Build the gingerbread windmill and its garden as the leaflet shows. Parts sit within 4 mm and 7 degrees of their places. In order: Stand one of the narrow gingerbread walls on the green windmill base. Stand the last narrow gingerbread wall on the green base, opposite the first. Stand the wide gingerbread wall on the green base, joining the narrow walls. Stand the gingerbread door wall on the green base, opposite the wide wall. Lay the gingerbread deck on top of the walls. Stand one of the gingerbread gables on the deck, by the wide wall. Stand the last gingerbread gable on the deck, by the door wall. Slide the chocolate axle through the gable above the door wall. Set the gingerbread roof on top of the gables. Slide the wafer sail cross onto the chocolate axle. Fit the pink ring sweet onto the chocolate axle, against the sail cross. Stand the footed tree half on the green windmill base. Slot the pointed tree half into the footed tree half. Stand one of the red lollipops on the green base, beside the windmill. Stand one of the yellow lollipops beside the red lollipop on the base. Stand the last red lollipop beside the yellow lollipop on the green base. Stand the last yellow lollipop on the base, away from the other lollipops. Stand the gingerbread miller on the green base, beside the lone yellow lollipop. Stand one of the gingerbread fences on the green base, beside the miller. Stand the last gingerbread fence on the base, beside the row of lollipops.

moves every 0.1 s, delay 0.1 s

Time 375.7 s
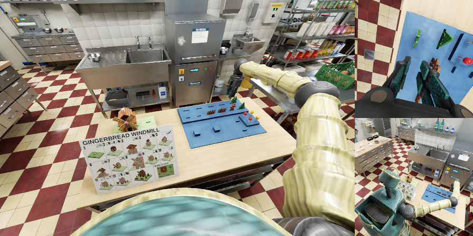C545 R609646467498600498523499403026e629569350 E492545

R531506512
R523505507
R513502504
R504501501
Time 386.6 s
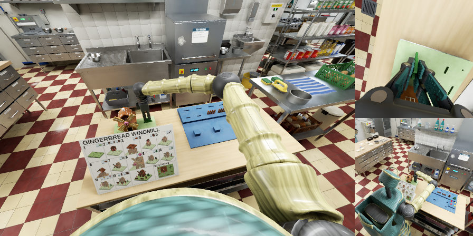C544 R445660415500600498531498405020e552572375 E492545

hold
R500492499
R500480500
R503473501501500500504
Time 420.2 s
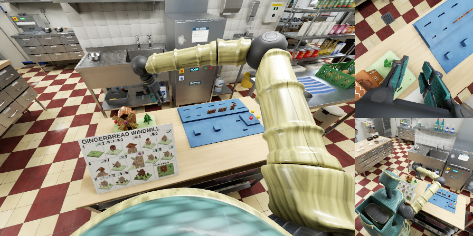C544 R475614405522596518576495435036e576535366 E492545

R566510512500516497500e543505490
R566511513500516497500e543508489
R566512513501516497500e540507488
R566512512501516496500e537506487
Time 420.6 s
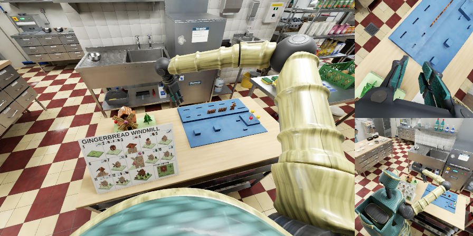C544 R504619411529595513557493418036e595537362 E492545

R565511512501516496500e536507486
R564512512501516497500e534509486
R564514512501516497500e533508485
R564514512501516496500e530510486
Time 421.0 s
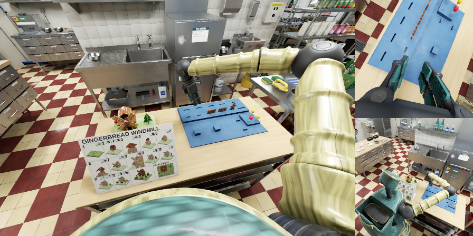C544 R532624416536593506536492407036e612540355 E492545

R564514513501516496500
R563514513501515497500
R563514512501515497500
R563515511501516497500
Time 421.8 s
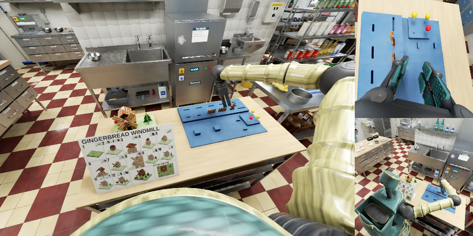C545 R589638427543590488487493401036e634550344 E492545

R561517511501515496500
R559518511501515496500
R556519510502514497500
R550518508502512497500
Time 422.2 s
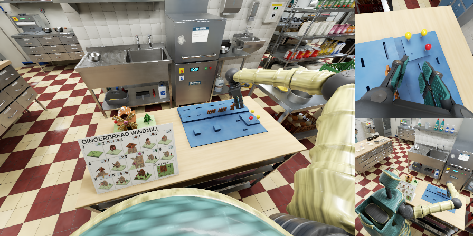C545 R616646432543588479464495407036e638555341 E492545

R540516506501510497500
R527512505501507498500
R516509503501504499500
R509504502501502499500
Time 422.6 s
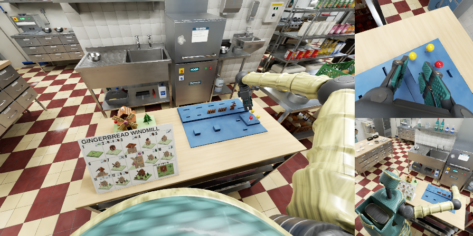C545 R634653435541587473449498414036e638560342 E492545

R503501500
R499500500
hold
hold
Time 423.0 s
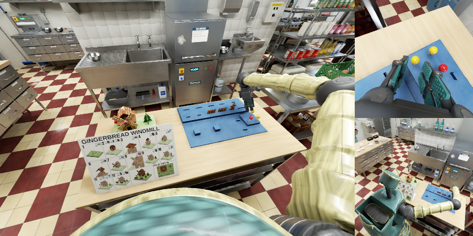C545 R637654436542587473447499415036e638561342 E492545

hold
hold
R498498499
hold
hold
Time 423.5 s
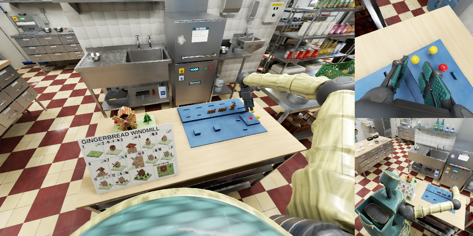C545 R637654435542587473448499415036e638561342 E492545

hold
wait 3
R503506498499501500500e499500501
R506512496e499501502
R507515496499500500500e500505501
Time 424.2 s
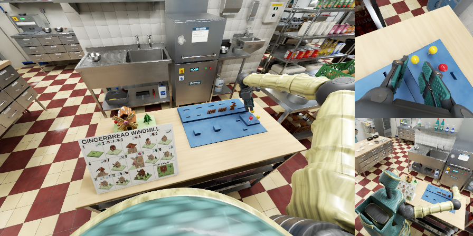C545 R637656435542587472447498415036e638562343 E492545

R507515495
R506512496499500500500
R503508497
R500503498
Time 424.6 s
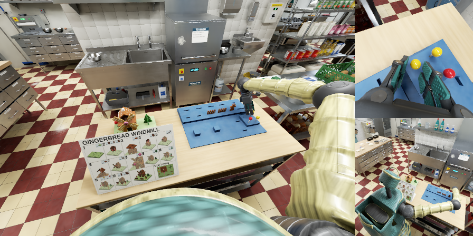C545 R641664433541586471447497415036e638565343 E492545

R500500499
hold
R499499500500500500478
R499499500
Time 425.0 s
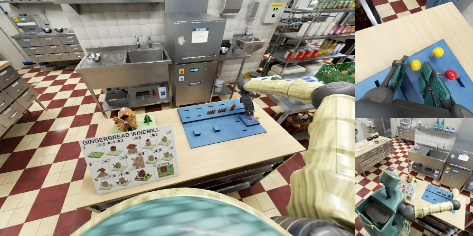C544 R641665433541586471447497415036e638566343 E492545

hold
hold
hold
R499499500500500500491
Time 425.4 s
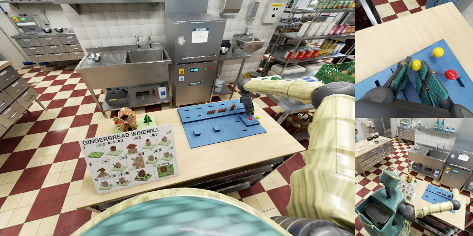C545 R641665433541586471447497415021e638566343 E492545

R499498499
R499492499
R500485500
R499482500
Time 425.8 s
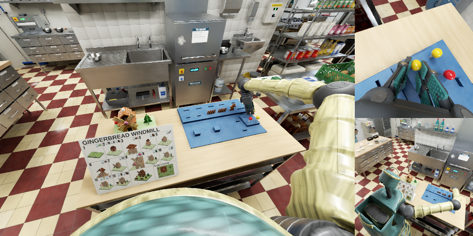C545 R641663433541586471447497415021e639565342 E492545

R499483499
R499489500
hold
hold
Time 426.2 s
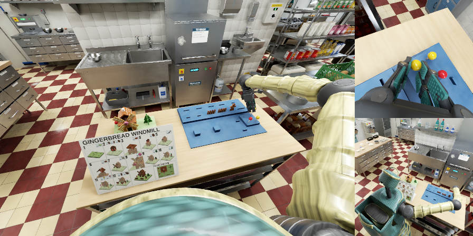C544 R641657433541586471447497415021e640562341 E492545

hold
R484494496501497500500
R466489492501494500500
R454483489500493500500
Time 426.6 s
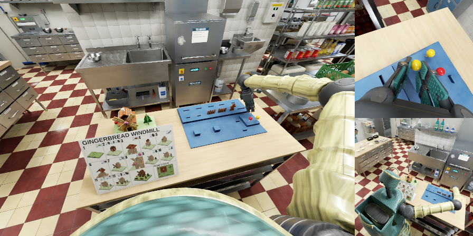C545 R636656432542587473450497414021e640561341 E492545

R448479488499492500500
R446477487499491501500
R446477487499491501500e495487502
R447478487499491501500e493489504
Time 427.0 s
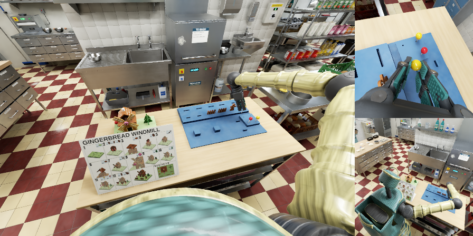C545 R614647427545587479462497408021e640554340 E492545

R446479488499491500500e490486505
R445478488500491500500e487487508
R445477488500491500500
R445479488499491501500
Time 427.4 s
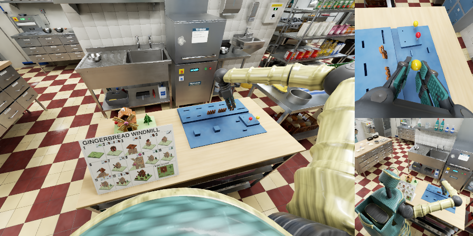C545 R591638422548587486476498403021e636549342 E492545

R445480488499491501500
R445480489499491500500
R445480489499491500500
R444480489500491501500e475489513
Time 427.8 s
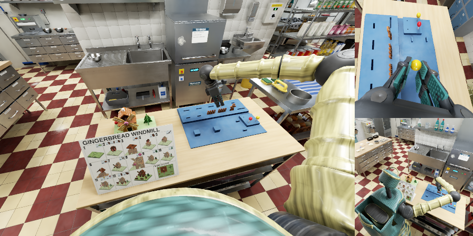C545 R567629416550587492490497401021e626542347 E492545

R445481489500491501500e472490514
R445482489500491500500e470489514
R444482490500491500500
R443483490500491500500
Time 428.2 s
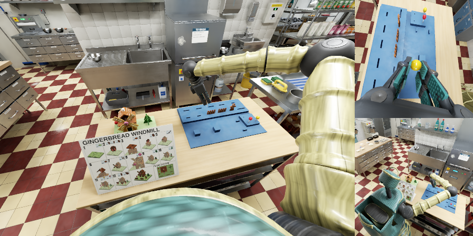C545 R542620412550587500504497400021e614536353 E492545

R443484490500491501500
R444485490500491501500
R444485491500491500500e462491511
R443485491500490500500e460494511
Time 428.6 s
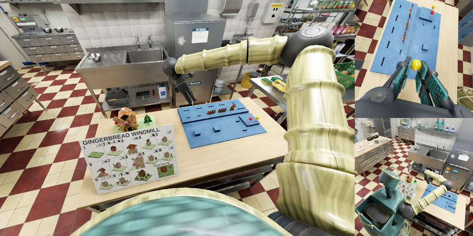C544 R518613408549587507518497402021e597530359 E492545

R443487491500490500500
R443489491500491501500e454486506
R443489492500491501500e449477501
R442490492500490500500e449482500
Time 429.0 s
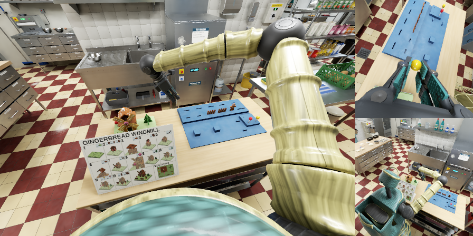C545 R492608404548587513532497405021e578526363 E492545

R442491491500490500500
R442493492500491501500
R442494493500491501500
R442497492501490501500
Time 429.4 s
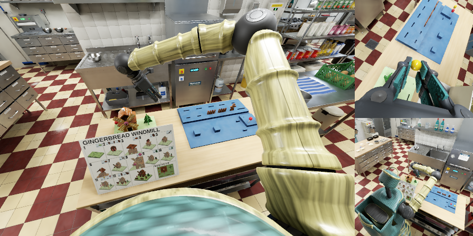C545 R467604400545587520545497411021e555521363 E492545

R442499492501490501500
R442501492501490500500
R442504493500490500500
R442507493500491501500
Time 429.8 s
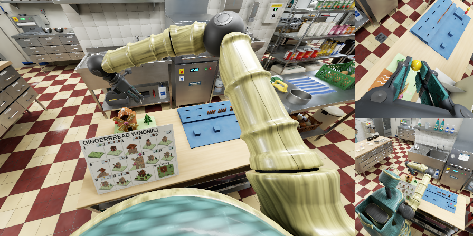C544 R441604397542587526558497419021e533522362 E492545

R443510492501491501500
R444515492501490501500e454519493
R446520493501490501500
R450527493501490501500e459528494
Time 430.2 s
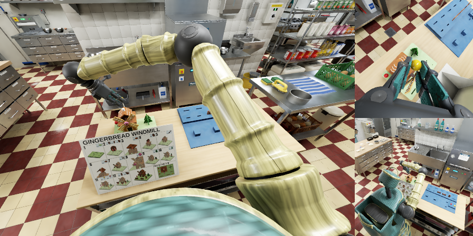C544 R415609394537587532569497427021e512529359 E492545

R454534493501490501500e464533495
R461542493501490501500e468534495
R469548493501490501500
R480552493501490501500
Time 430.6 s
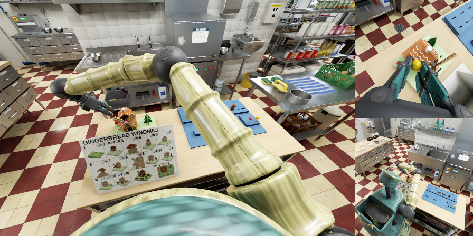C544 R396625390532587537578498438021e494542356 E492545

R490553494501491501500
R498550494500492501500
R503546495500492500500
R506539496500493500500
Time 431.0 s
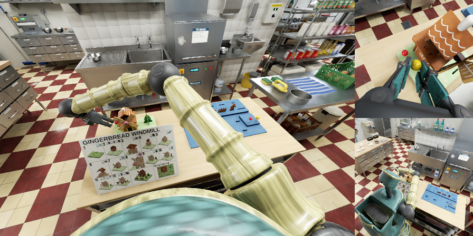C544 R392647387526587541586498449021e489554355 E492545

R507531496500495501500
R505516499500497501500
R502505499
hold
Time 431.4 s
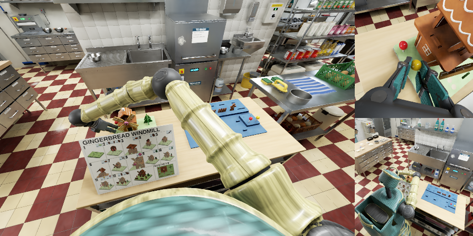C545 R394658386523587543589499455021e490560357 E492545

hold
hold
hold
R501500501
hold
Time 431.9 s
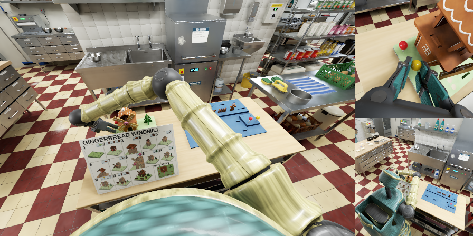C544 R394658386523587543589499455021e490560357 E492545

hold
hold
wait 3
R500501500501500499500
R500502499502501499500
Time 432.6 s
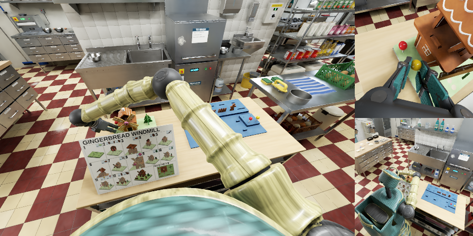C544 R394659387523587543589499455021e491560357 E492545

R499504498
R500506499
R500508500
R500509500
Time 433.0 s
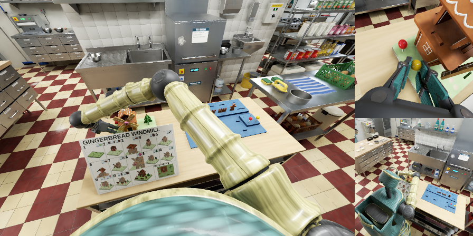C544 R394661386524586544589499454021e489561357 E492545

R500510499
R500511499
R500507500
hold
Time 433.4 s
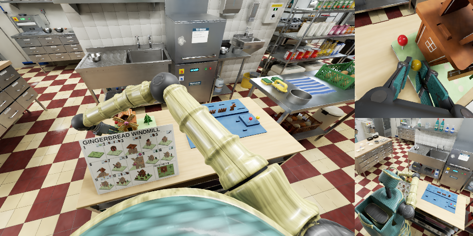C544 R394665386524586544589499454021e488564356 E492545

hold
hold
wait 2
R501501500500500500515
R501501500500500500511
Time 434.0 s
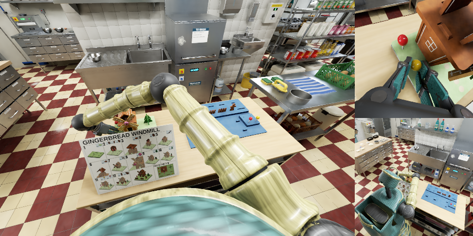C544 R394665386524586544589499454021e488564356 E492545

R500500500
hold
R498493497
R496483491
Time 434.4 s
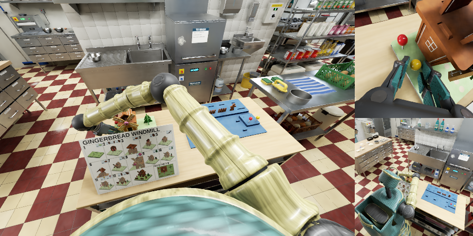C544 R394665386524586544589499454032e488564356 E492545

R494472485500502500504
R492462481500505501500
R496455480500508501500
R504450479499511502500
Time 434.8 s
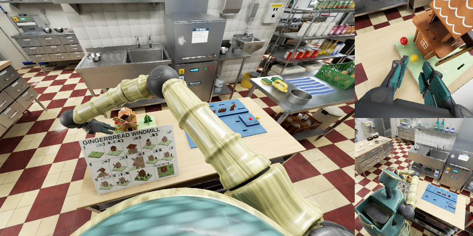C544 R391651379525587543586500450036e488557355 E492545

R516447481499512502500
R528447485499513502500
R539452489498514502500
R548458494498514502500
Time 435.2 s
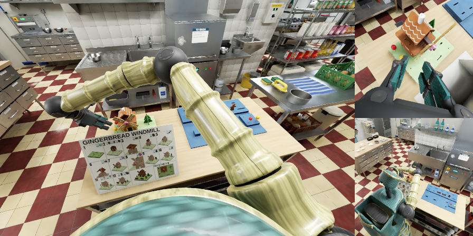C544 R400628372529588538576503435036e495543356 E492545

R555464498498514502500
R559470502499514502500e556479513
R562476505499514502500e558484512
R563482507498514502500e560487510
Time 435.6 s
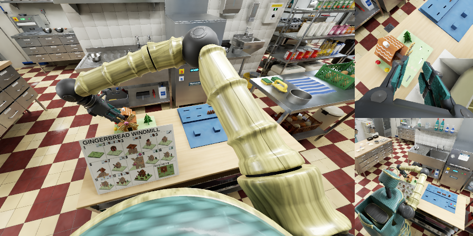C544 R424614371532590530561505421036e517531361 E492545

R564486508498514502500e561490507
R564489509498515501500e562493505
R565492511498515501500
R565495512499514502500
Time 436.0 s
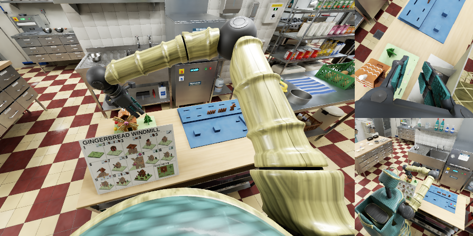C544 R452608374535591522543505410036e544526365 E492545

R565499512499514502500
R566501512499514502500
R565503513499514502500e563507492
R564505514498514502500e562510490
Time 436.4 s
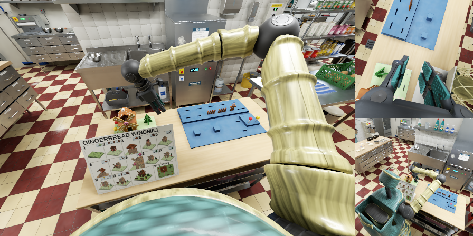C544 R480607380534593514523506403036e573524363 E492545

R564508515498513501500e560511487
R564509515499513501500e558511484
R563511514499514502500e556513482
R562512514499514502500e554514480
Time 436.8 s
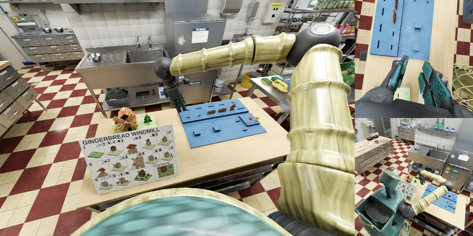C545 R509611386533594505503504400036e600529357 E492545

R562514515500513502500e551515478
R561515516500513502500e548517477
R560517515499513502500e544518477
R559519515499513502500e541519476
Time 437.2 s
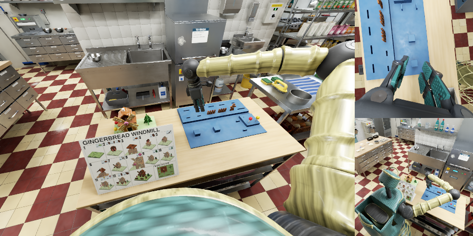C544 R536617393529596497482503402036e623536348 E492545

R559520515500513501500e536519477
R559521515500513501500e535520476
R558522515500513502500
R557524515500513502500
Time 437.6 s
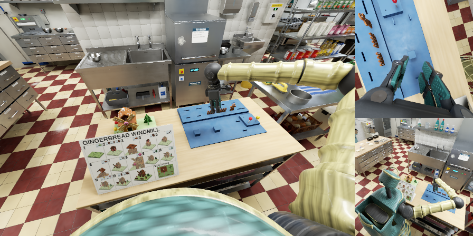C544 R562627399525596491463501407036e640545337 E492545

R557523516500512502500
R557524515500509501500
R557525515500505500500
R557526514500502500500e516518485
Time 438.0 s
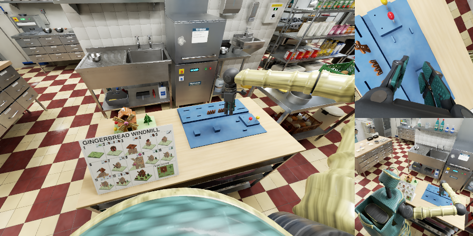C544 R588638406520597486448498415036e651552327 E492545

R556525515
R556524514
R551520513
R544516510
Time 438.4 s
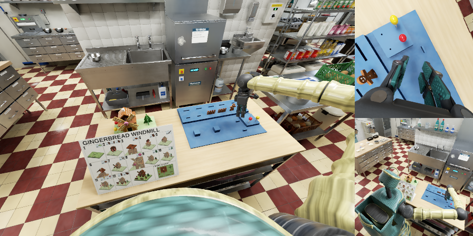C545 R613649413519597486447498415036e657559321 E492545

R534511508
R524506506
R514502503
R505500501
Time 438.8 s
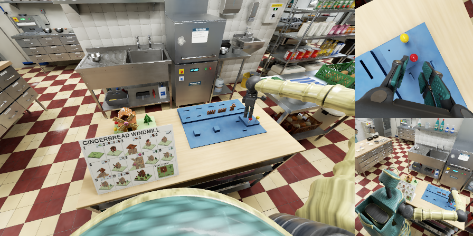C545 R627654416519597486447498415036e659562319 E492545

hold
hold
hold
hold
R498499499
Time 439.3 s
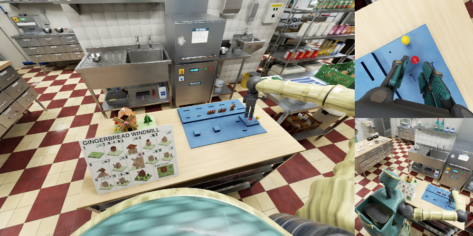C545 R628654416519597486447499415036e660562319 E492545

hold
R498499499
hold
hold
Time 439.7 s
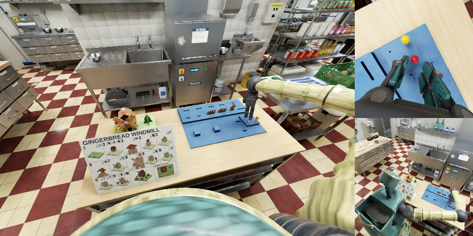C545 R628654416519597486447499415036e660562319 E492545

hold
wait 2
R501506500498500500500
R504513499497500501500
R504517499497500501500
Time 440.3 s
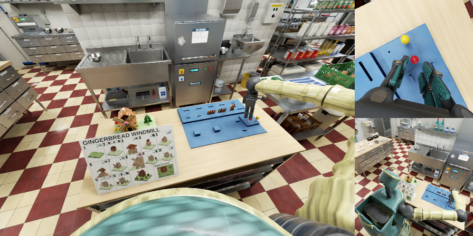C544 R628656416519597485447497415036e659562319 E492545

R504517498497500501500
R502513498e499507502
R501509498e501506499
R500505498e500504501
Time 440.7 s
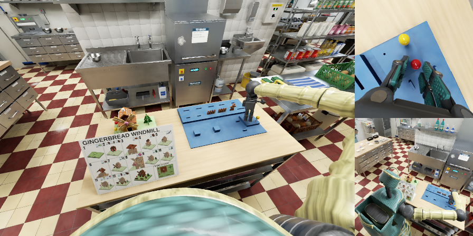C545 R630663415518597481447493415036e658564321 E492545

hold
hold
R499499500500500500478
hold
hold
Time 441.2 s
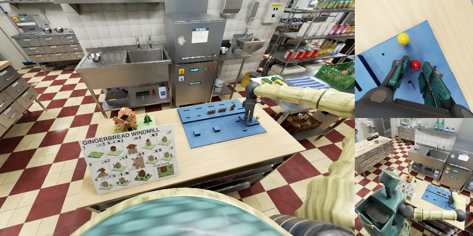C545 R630664415518597481447493415035e658565321 E492545

hold
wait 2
R500498500500500500490
R500492500
R500485500
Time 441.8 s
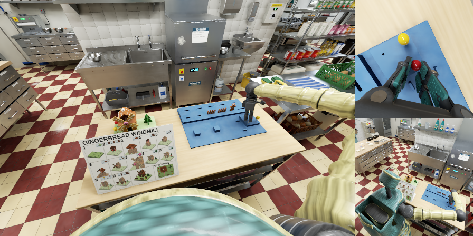C545 R630663415518597481447493415021e658565321 E492545

R499482500
R499483499
R499490499
R500496500
